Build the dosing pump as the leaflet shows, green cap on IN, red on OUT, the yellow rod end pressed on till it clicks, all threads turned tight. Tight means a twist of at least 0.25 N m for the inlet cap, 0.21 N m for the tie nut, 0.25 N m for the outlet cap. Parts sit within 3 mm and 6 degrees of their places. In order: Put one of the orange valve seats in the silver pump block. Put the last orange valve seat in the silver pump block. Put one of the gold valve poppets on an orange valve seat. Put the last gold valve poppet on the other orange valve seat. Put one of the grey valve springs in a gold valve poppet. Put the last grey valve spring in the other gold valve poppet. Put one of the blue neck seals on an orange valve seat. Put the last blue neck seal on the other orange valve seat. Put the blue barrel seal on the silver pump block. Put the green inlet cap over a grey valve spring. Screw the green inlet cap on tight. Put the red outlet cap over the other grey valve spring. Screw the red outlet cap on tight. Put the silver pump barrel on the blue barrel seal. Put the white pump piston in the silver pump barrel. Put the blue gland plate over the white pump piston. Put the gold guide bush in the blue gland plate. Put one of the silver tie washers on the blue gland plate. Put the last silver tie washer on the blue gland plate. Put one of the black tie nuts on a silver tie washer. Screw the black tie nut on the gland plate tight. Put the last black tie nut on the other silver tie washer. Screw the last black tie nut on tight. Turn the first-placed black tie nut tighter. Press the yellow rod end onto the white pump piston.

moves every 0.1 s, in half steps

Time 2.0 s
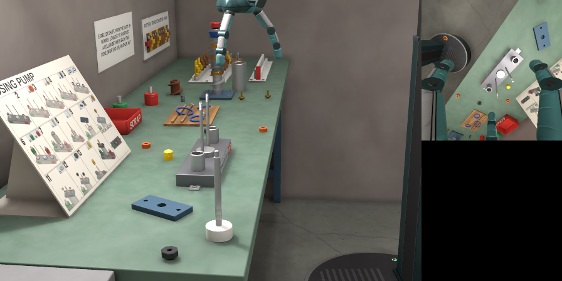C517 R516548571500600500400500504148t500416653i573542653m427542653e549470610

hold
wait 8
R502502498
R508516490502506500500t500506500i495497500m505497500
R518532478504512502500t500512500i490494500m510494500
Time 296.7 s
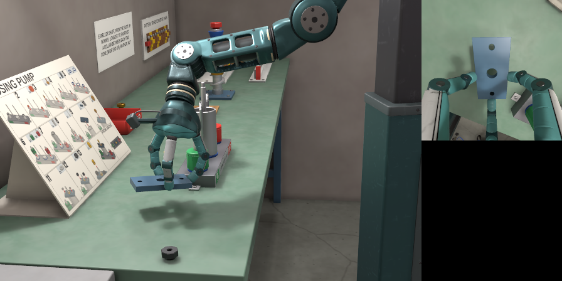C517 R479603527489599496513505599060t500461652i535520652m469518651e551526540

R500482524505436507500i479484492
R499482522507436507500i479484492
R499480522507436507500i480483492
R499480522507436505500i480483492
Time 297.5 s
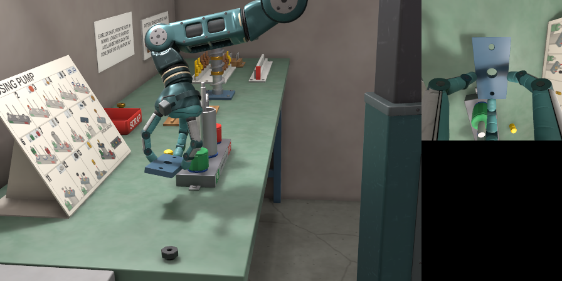C517 R478596536483598494426492567060t500461652i535520652m469518651e538517544

R493480521509436505500i480482492
R491482521511436506500i480482491m515490495
R491482521511438506500i480482491
R489482519511438506500i480482491
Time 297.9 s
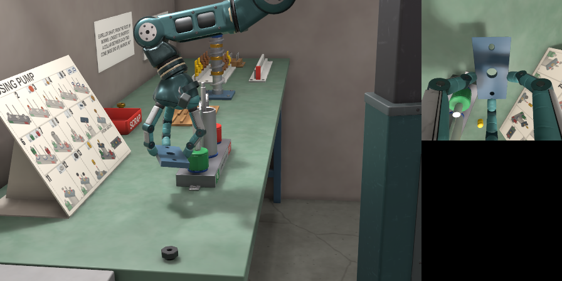C517 R476592541482598494404484524060t500461652i535520652m469518651e533512543

R487482518511436506500i480482491m515491495
R487482518511436506500i480482491
R487484518511438506500i480481491
R487484518512438504500i480481491m514491495
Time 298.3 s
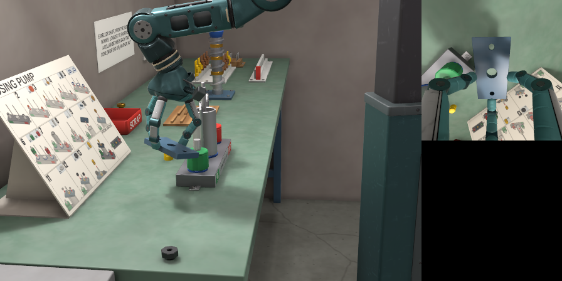C517 R473588545481598493405480476060t500461652i534520652m469518651e531511541

R490486515508452503500i480481491m514491495
R495492507504476503500t501519494i480481491
R500498502502494500500i480481491
Ri480481491m514491496
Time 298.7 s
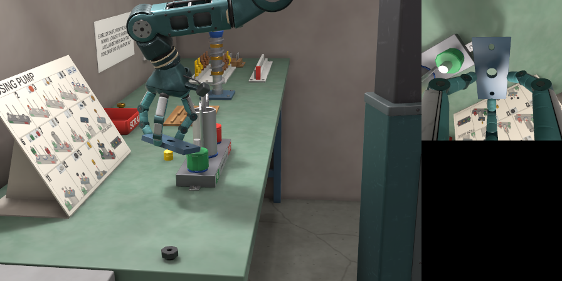C517 R472587547482598493410480460060t500461652i534520652m469518651e531511540

Ri480481491m514491496
R498494502502486500500i480480491m513491496
R490488511506460503500t501519495i480480491
R488484516510444503500i480480491
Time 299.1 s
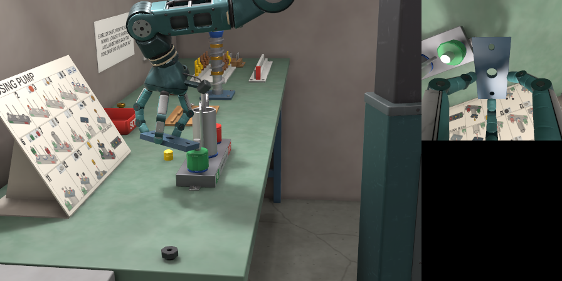C517 R471586548482598492420481443060t500461652i534520652m469518652e531512540

R487484518512438504500t501518495i480480491
R485482518513436506500t501518495i480480491m513492496
R485482518511436506500t501519495i480480491m513492496
R487482518512438504500i480480491m513492496
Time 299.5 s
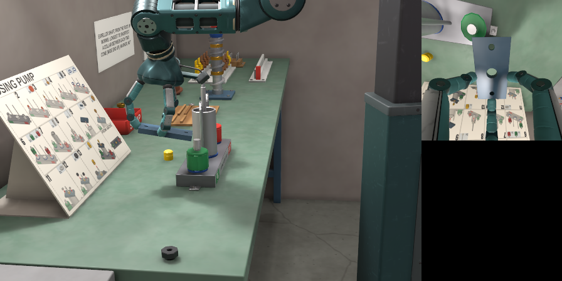C517 R468582552482598492456485411060t500461652i534520652m469518652e535515538

R489480521512438504500i480480491m513492496
R489480519512436504500i481480491m512492496
R491480519514436502500i481480491m512492496
R491480519512438504500i481480491m512492496
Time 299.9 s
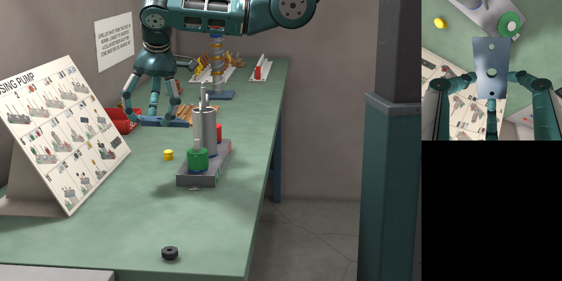C517 R465578557484598493502494400060t500461652i535520652m469518652e540519539

R493480519512438504500t501518494i481479490m512492496
R497478520512436502500i481479491
R499478518512436502500i481479491m512492496
R501478518510438501500t501518495i482480492m511492497
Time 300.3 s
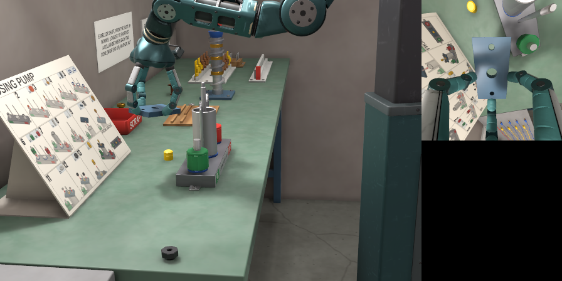C517 R464574560485599494548502412060t500461652i534520652m469518652e546523541

R503478519510438501500t501518495i482480492m511492497
R513468524510446501500i482479491m511493496
R529456535507464497500i482479491m511492496
R549444541505480493500i482479491m511492496
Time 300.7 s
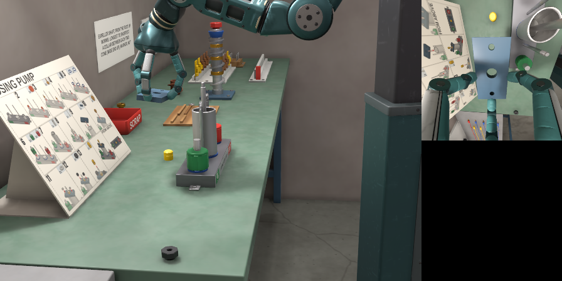C517 R468566567488599495574505433060t500461652i534520652m469518652e551526544

R566440544505492491500t501519495i482479492m511493497
R581446542506498489500t501519495i482479492m511493497
R588456537506500487500i482479492m511493497
R582474530506500487500t501518495i482479492m511493497
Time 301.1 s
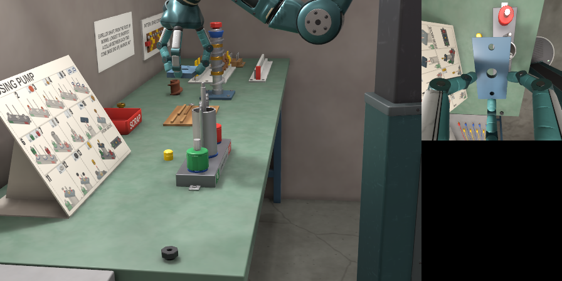C517 R486555576495600499576503435060t500461652i534520652m468518652e557529547

R567494524503502490500t501518495i482479492m511493497
R544516515503502492500t501519494i482479491m511493496
R523530507t501519494i482479491m511493496
R508526501t501518495i482479492m510493497
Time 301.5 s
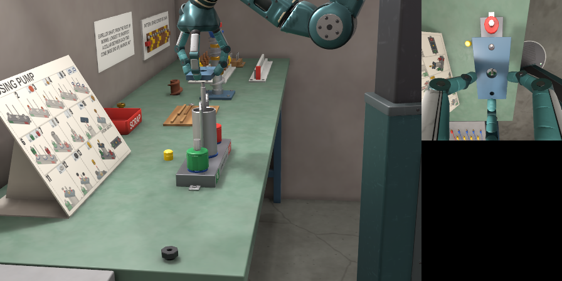C517 R494559578500600500576501435060t500461652i534520652m469518652e563531547

R502514500t501518495i482479492m510493497
Rt501518494i482479491m510493497
Rt501518494i482479491m510493497
Rt501518494i482479491m510493497
R498498500t501518495i482479492m510493497
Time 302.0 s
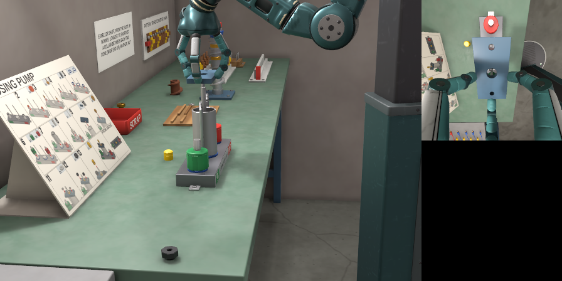C517 R494560578500600500576500435060t500461652i534520652m468518652e564531547

R496500499t501518495i482479492m510493497
R498512500t501518495i482479492m510493497
R500530498t501518495i482479492m510493497
R500540498t501518495i482479491m510493497
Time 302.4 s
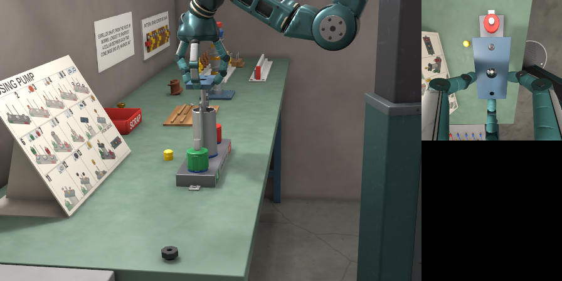C517 R494565578500600500576500435060t500461652i534520652m468518652e564532546

R500536500t501518495i482479491m510493497
R500524500t501518495i482479491m510493497
Rt501518495i482479492m510493497
Rt501518495i482479492m510493497
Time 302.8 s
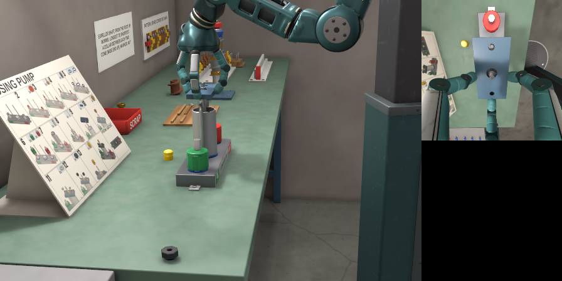C517 R494569578500600500576500435060t500461652i534520652m468518652e566532546

Rt501518495i482479492m510493497
Rt501518495i482479492m510492497
R502500500502498500500t501518495i482479492m510492497
R502502498t501518495i482479492m510492497
R502506498502498498500t501518495i482479492m510492497
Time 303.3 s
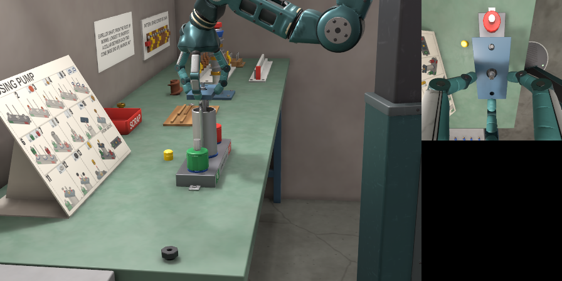C517 R494570578500600501576501436060t500461652i534520652m468518652e567533545

R502514498t501518495i482479492m510492497
R500522498t501518495i482479492m510492497
R500528500t501518495i482479492m510492497
R500530500t501518495i482479492m510492497
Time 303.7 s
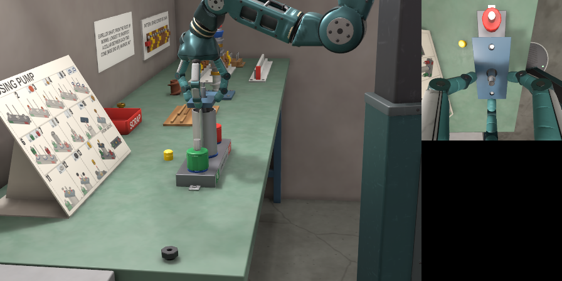C517 R494575578501600502577501436060t500461652i534520652m468518652e568533545

R502530500t501518495i482479491m510492497
R500522500t501518495i482479491m510492497
Rt501518495i482479492m510492497
R500500500t501518495i482480492m510492497
Rt501518495i482479492m510492497
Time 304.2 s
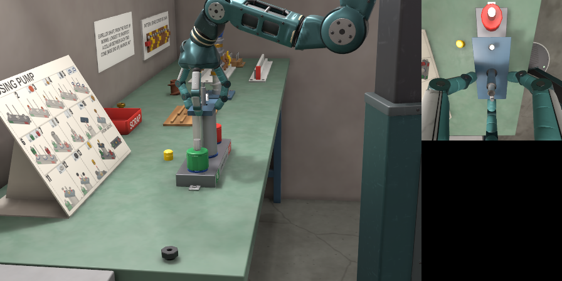C517 R494579578500600502577501436060t500461652i534520652m468518652e569533545

Rt501518495i482479492m510492497
Rt500509498i490490497m505496499
Rt500501500i499500500m501500500
Rt500499500i501500500m499500500
Rt500499500i501501500m499501500
Rt500498500i501501500m498501500
Rt500498500i502501500m497501500
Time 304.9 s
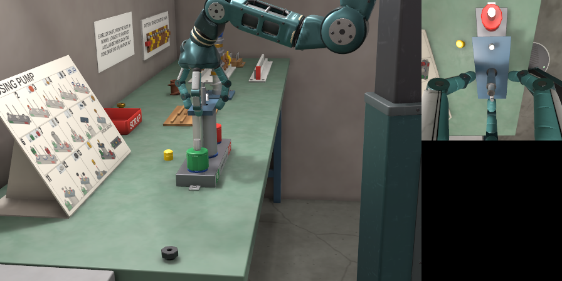C517 R494579578500600502577501436066t500458652i537521652m467519652e569533545

Rt500495500i503502500m494503500
Rt500496500
Rt500498500
hold
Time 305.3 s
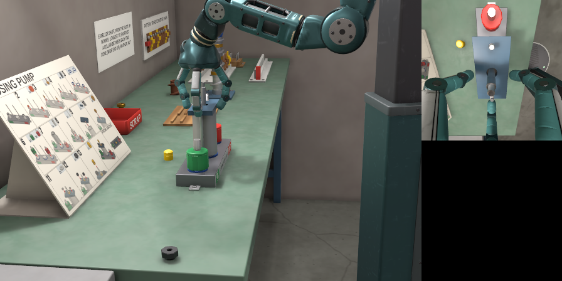C517 R494579578500600502577501436074t500454652i540523652m462522652e569533544

R500494500
R500484500m499501501
R500476500
R500472500
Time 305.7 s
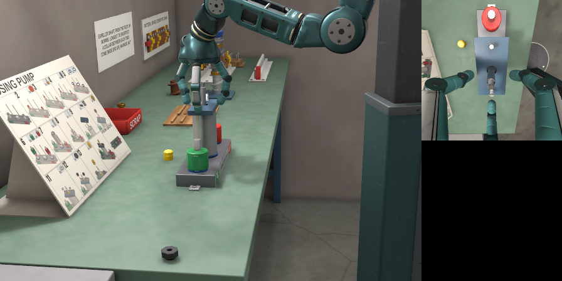C517 R494575578500600502577501436075t500454652i540523652m460523653e568533545

R500476500
hold
hold
hold
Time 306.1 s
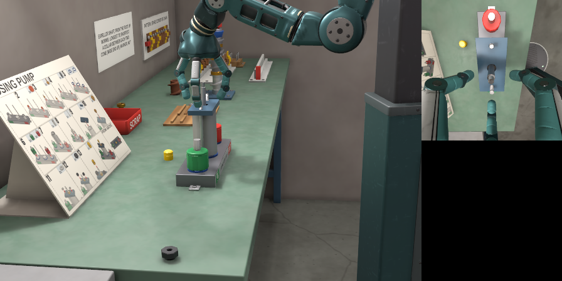C517 R494573578500600502577501436075t500454652i540523652m460523653e567533545

R500480500t500506500i495497500m505497500
R500460500500502502500t500511500i491495500m510494500
R502440500499504504500t500512500i490494500m511494500
R504434503500508502500t500511500i490494500m510494500
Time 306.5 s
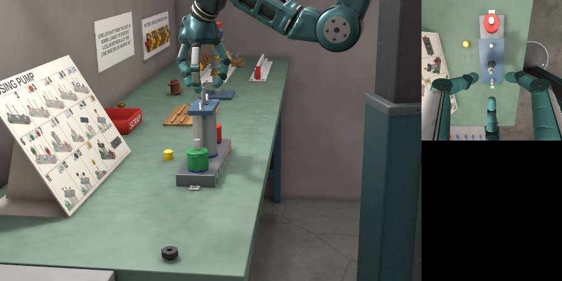C517 R494563578499600502575502434054t500465652i531518652m470518653e566532545

R509448507500510502500t500504499i494497499m506497498
R520472513500510502500t500501500i499500500m502499500
R541498522500514502500t500501500i499499500m502499500
R560514531500518502500t500508498i491495497m509495497
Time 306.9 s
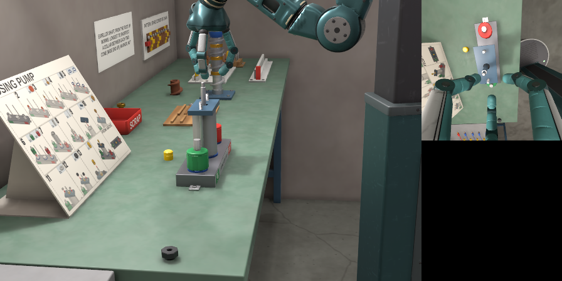C517 R500559582497600502568503427045t500469652i527516652m474515652e567533546

R579520540500522502500t500501500i499499500m501499500
R588522545500524500500t500503499i496498499m505497498
R588534545500526500500t500497502i503502502m496502502
R581546542500526498500t500499501
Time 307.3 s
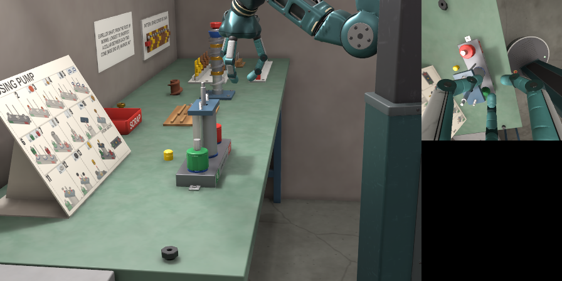C517 R519565591496600502554504416039t500471652i524514652m477513652e580536544

R566562536501524496500
R549572527503522496500
R528564516505516497500
R513546506505510497500
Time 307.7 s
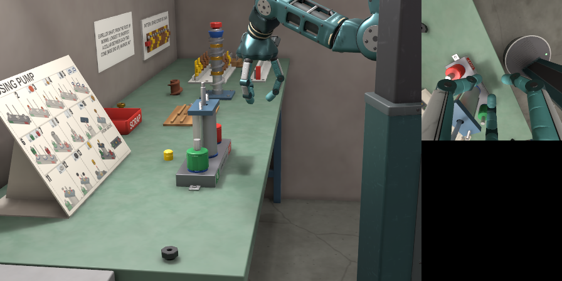C517 R528579596499600504541504409042t500470653i526515653m475515653e587537540

R504524501
hold
hold
hold
B502500500
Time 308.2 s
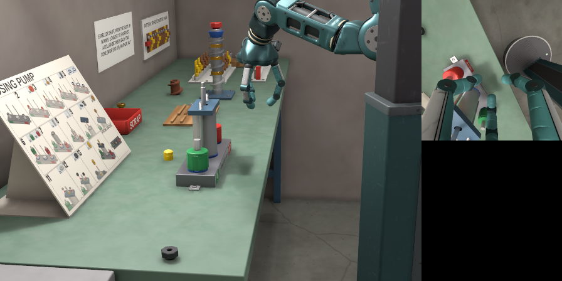C517 R528581596500600504540504409042t500470653i526515653m475515653e588537540

B507500500
R500500502 B515500501
B524500502
B532500502
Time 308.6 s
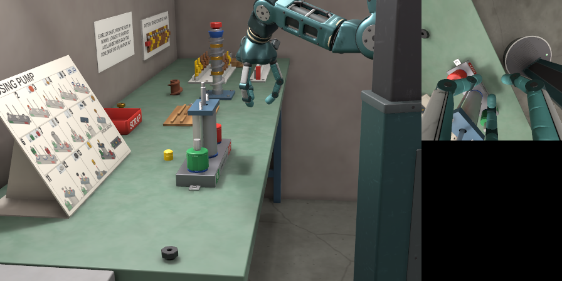C517 R528580601500600505541505409042t500470653i526515653m475515653e587537546

B540500502
B546500503
B552500503
B557500504
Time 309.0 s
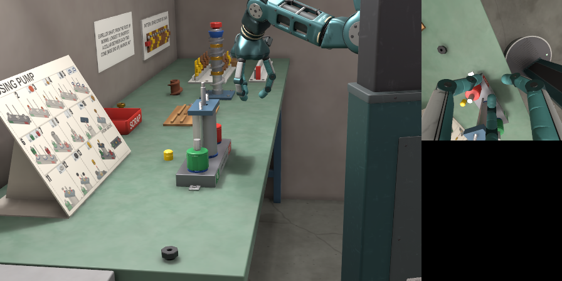C517 R525581621500600505541504409042t500470653i526515653m475515653e585537565

B562500504
B566500504
B569500504
B570500504
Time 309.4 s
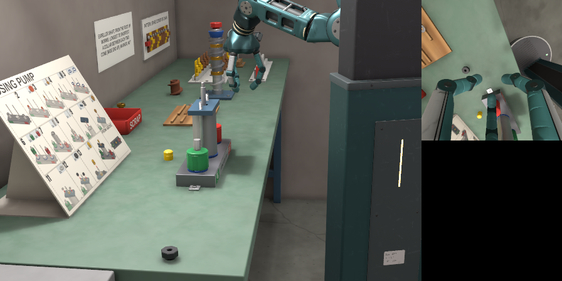C517 R521581648500600504542504409042t500470653i526515653m475515653e581537593

B571500504
B571501504
B570501505
B568500503
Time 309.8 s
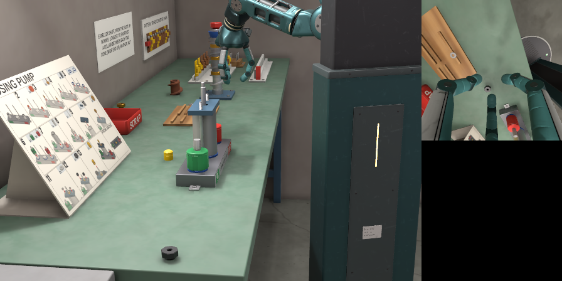C517 R515581678500600504544504410042t500470653i526515653m475515653e577537623

B565500501
B561500503
B556500504
B550500503
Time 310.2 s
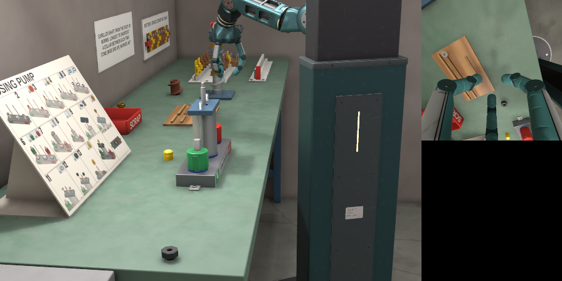C517 R511581705500600504544504410042t500470653i526515653m475515653e573537650

B543500503
B537500502
B529500502
B521500501
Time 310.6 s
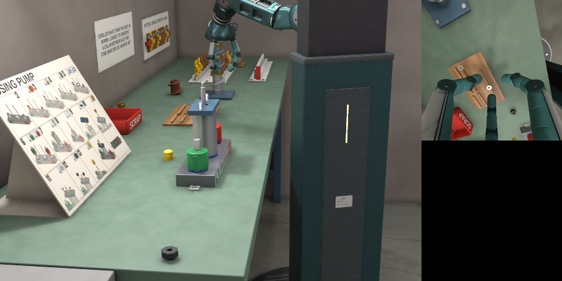C517 R508581720500600504545504411042t500470653i526515653m475515653e570537666

B513500501
hold
B502500504
B503500511
